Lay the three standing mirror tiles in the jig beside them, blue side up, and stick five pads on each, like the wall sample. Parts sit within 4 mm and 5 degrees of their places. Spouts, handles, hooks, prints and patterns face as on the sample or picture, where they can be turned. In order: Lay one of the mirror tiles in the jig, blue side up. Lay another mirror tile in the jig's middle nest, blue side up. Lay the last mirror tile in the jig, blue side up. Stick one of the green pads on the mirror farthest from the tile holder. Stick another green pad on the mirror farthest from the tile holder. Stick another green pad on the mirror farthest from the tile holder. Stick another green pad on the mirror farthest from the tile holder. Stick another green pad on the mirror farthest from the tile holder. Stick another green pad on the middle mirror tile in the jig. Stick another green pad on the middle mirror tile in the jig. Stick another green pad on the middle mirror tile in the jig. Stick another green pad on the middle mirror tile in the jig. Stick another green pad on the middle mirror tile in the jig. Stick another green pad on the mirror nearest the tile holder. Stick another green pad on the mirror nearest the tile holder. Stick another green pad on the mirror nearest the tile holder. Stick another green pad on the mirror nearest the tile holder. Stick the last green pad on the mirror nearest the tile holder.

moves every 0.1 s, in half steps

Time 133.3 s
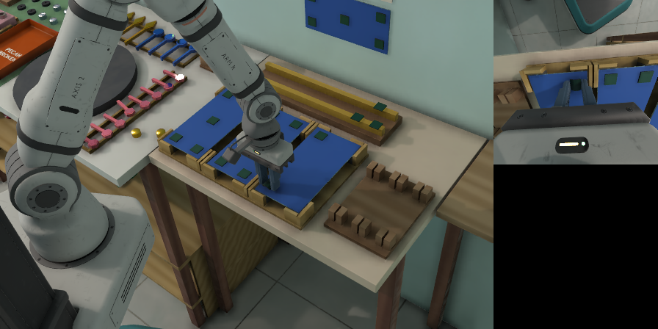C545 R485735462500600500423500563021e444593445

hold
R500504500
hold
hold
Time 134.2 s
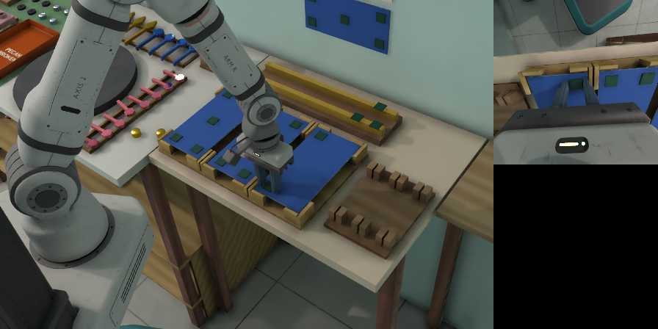C545 R485735462499600499423500563028e445593446

R500496500
R500490500
R500490500
R500494500
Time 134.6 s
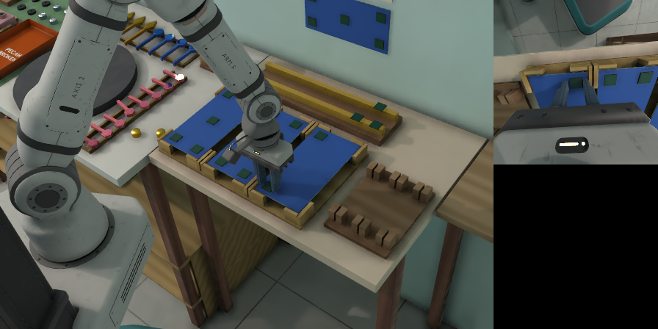C545 R485734462499600500423500563028e444593445

hold
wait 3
R500500500500500500479
R502498501
R502500501
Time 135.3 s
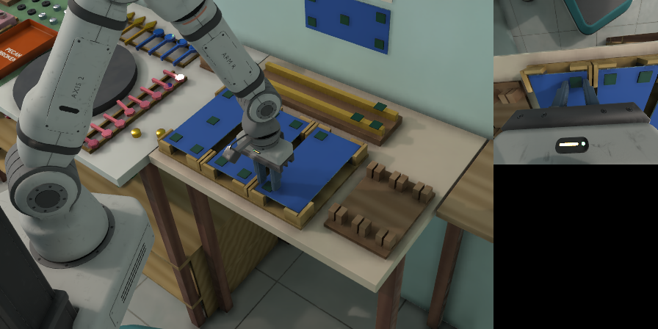C545 R485734462499600499423500563028e444593445

R500504500
R500510500
R500514500
R500510500
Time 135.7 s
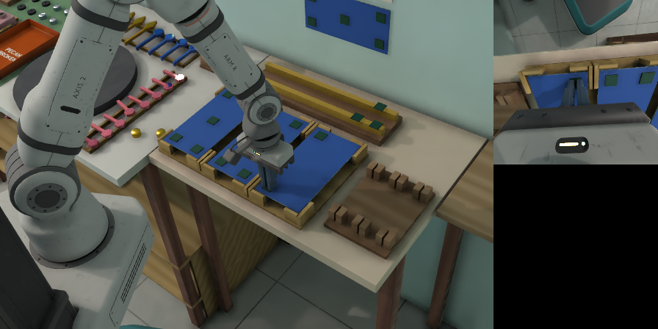C545 R485735462499600500423500563005e445593446

R500504500
R500494500
R503482503500500500529
R522470521
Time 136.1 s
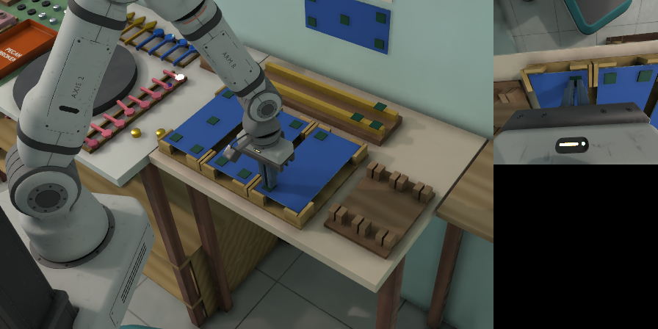C545 R486733463499600499423500563005e444593445

R543470542
R565482559
R574494570
R579500574
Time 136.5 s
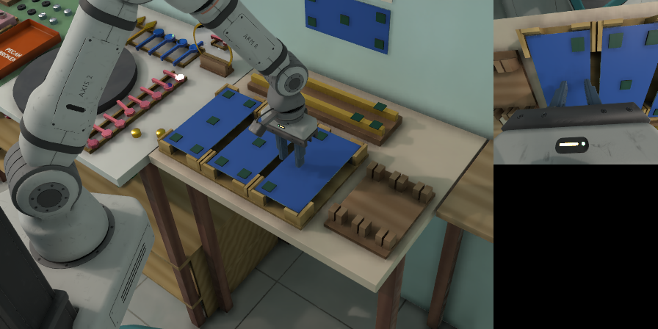C545 R500729476499600499423500563034e447596450

R579500574
R580500572
R580500572
R580500572
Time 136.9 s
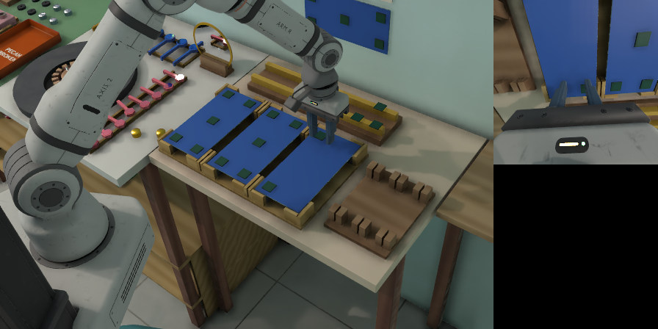C545 R517730492499600499423500563034e456606458

R579500574
R578500573
R574502567
R560512553
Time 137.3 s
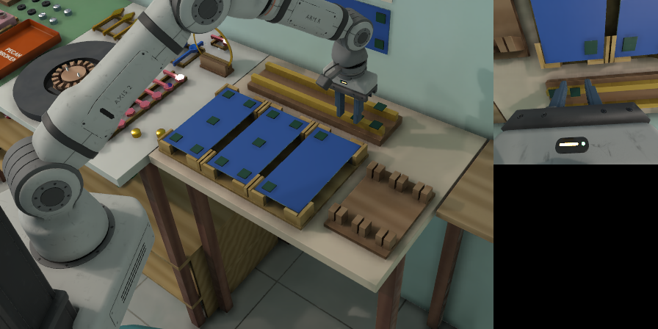C545 R534730507499600499423500563034e464621466

R542522537
R522524521
R506520508
R500512500
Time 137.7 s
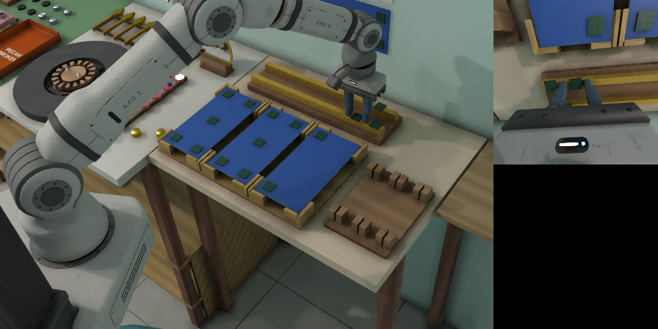C545 R538735511499600499423500563034e468630469

hold
hold
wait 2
R500502500500500500488
hold
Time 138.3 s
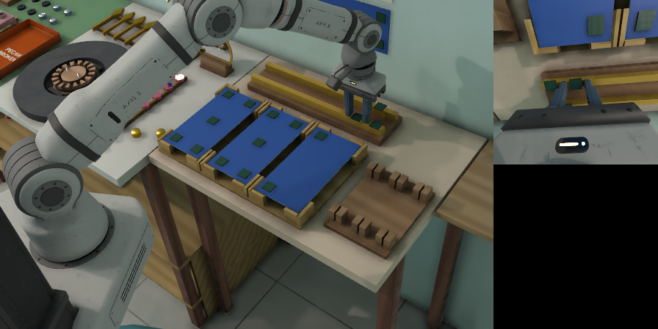C545 R538735511499600499423500563031e468630469

hold
hold
R500502497498500499500
R501500498495500493500
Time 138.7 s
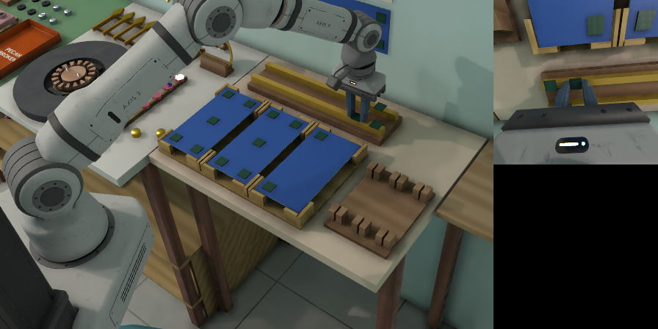C545 R538735511500600499423500564024e468630470

R501500498494500492500
hold
hold
hold
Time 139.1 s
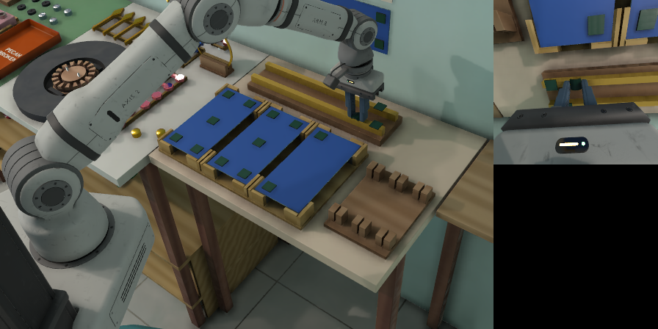C545 R538735511503600497423504563022e467629470

hold
hold
R500490497
R494480492
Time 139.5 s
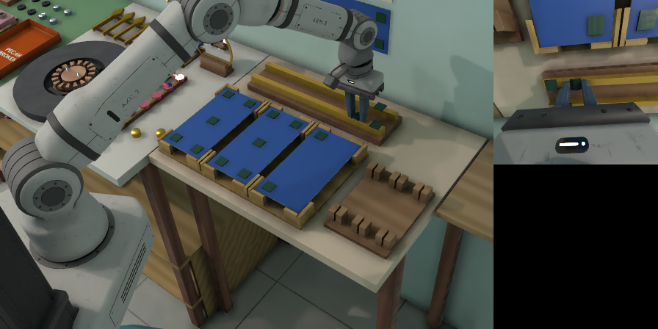C545 R538734511503600496423504563022e467629470

R476478472
R459486450502500501500
R444492433
R435498425500500503500
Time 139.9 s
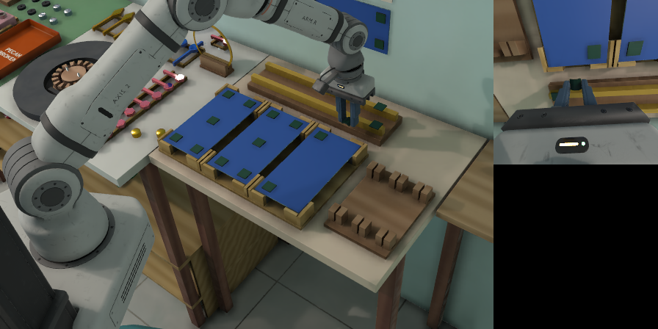C545 R530731501503600497423504563022e462617465

R432500422502500504500
R433500421
R436500423500500503500
R440502429500500503500
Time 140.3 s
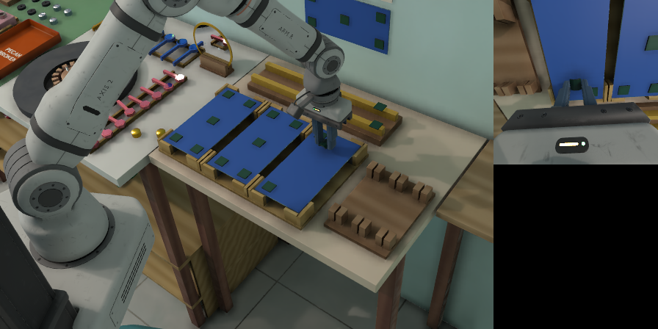C545 R515731484501600499423502563022e456605456

R451510443502500504500
R464520459
R480522478
R492518491
